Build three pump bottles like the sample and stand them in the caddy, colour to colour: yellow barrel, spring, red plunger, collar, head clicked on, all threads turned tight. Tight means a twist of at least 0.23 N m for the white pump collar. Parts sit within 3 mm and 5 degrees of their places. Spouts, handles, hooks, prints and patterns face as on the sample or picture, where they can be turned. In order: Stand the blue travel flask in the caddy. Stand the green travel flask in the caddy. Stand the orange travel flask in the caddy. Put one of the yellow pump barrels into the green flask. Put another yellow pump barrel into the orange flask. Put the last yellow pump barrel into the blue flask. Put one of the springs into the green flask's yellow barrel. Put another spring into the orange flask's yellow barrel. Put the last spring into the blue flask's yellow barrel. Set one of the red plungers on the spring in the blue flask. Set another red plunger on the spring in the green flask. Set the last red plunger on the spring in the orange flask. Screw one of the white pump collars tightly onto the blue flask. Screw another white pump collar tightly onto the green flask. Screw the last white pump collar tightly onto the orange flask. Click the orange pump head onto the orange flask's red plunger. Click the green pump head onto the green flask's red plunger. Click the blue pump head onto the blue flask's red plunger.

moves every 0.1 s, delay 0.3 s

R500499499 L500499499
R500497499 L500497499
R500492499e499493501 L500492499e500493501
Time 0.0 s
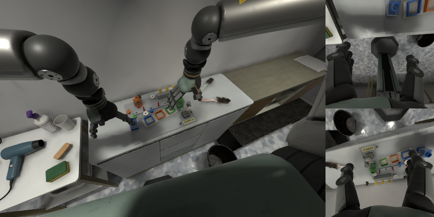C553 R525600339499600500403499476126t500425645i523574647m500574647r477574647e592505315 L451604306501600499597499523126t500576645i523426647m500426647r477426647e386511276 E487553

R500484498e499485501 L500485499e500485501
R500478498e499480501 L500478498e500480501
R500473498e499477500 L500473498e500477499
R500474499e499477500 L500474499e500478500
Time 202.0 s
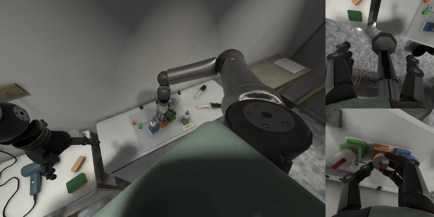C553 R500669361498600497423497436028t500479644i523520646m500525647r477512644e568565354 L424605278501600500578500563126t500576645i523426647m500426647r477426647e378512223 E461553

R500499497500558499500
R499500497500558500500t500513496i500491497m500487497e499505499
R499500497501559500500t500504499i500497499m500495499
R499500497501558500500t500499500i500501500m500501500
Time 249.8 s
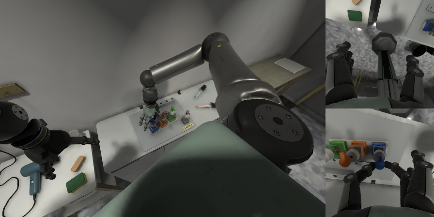C553 R483658348498600498426497433016t500483644i523578645m500516646r477578645e548551359 L424604278501600500578499563126t500576645i523426647m500426647r477426647e378511223 E461553

R503509498501500501500
R503510499
R503512499501500500500
R504513499
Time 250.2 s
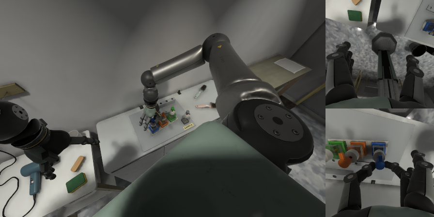C553 R483659348496600499426496432016t500483644i523578645m500517646r477578645e549552360 L424604278501600500578499563126t500576645i523426647m500426647r477426647e378511223 E461553

R504513498
hold
hold
R502504499t500523489m500464480
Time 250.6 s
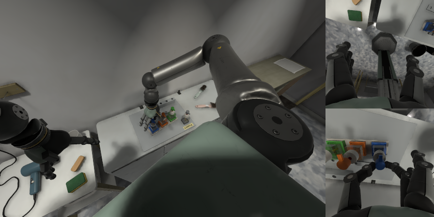C553 R483660349495600500426497432016t500483643i523578645m500517646r477578645e550553360 L423604279501600500578499563126t500576645i523426647m500426647r477426647e378511224 E461553

R501499499t500508497m500486495
R500499499t500499500m500499500
Rm500499500
Rt500499500m500500499
Rm500500499
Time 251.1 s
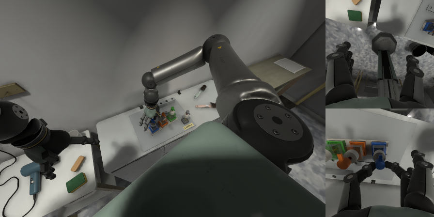C553 R483660348496600499426497433018t500482644i523578645m500518646r477578645e549553359 L424604278501600500578499563126t500576645i523426647m500426647r477426647e378511223 E461553

R501499499t500498500m500502500
Rt500494500i500508496m500505500r500508496
R500498499t500491501i500514492m500506501r500514492
R500497499t500493501i500516491r500514492
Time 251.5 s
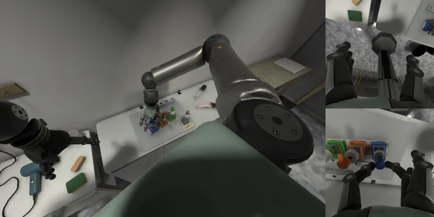C553 R483660348496600500426497432021t500481644i523578645m500520646r477578645e549553359 L424604278501600500578499563126t500576645i523426647m500426647r477426647e378511223 E461553

R500492499t500496501i500515490m500502501r500513491
R500485499i500512491r500512492e500490501
R500472499i500508493r500510493e503483500
R500461499i500506495r500507494e505480499
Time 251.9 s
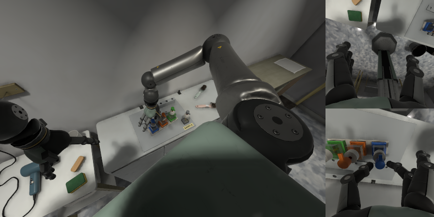C553 R483658348496600500426497432034t500474645i523594637m500525647r477591638e550552359 L424604278501600500578500563126t500576645i523426647m500426647r477426647e378511223 E461553

R500453499r500503497e507477498
R501452499e506472497
R500455499e502469496
R500463499r500503498e501473496
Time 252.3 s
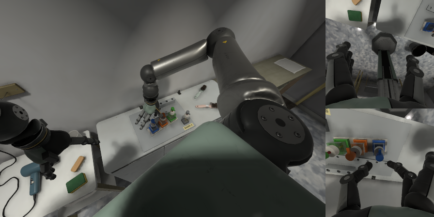C553 R483643348496600500426497432034t500473645i523602629m500525647r477600632e553543359 L424604278501600500578500563126t500576645i523426647m500426647r477426647e378511223 E461553

R500475498e501483497
R500485499r500504496e499489498
R501492499r500502498e497490498
R500496499e498492499
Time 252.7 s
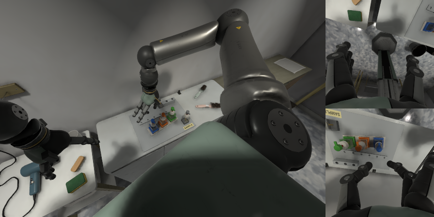C553 R483628348495600500426496432034t500473645i523603629m500525647r477600632e555533357 L424604278501600500578499563126t500576645i523426647m500426647r477426647e378511223 E461553

R500498499e498496500
hold
hold
hold
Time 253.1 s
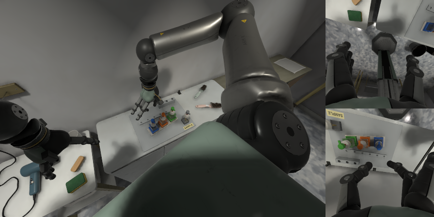C553 R483625348496600499426497432034t500473645i523603629m500525647r477602629e554529356 L424604278501600500578500563126t500576645i523426647m500426647r477426647e378511223 E461553

hold
hold
hold
hold
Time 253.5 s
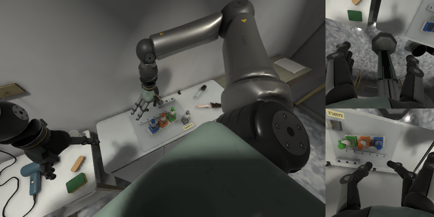C553 R483625348496600499426497432034t500473645i523603629m500525647r477602629e554530356 L424604278501600500578499563126t500576645i523426647m500426647r477426647e378511223 E461553

hold
hold
hold
hold
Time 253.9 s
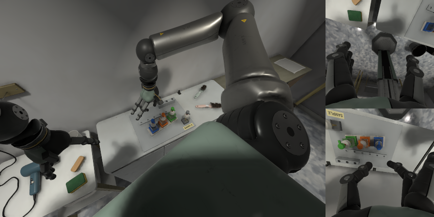C553 R483625348496600499426497432034t500473645i523603629m500525647r477602629e554530356 L424604278501600500578500563126t500576645i523426647m500426647r477426647e378511223 E461553

done
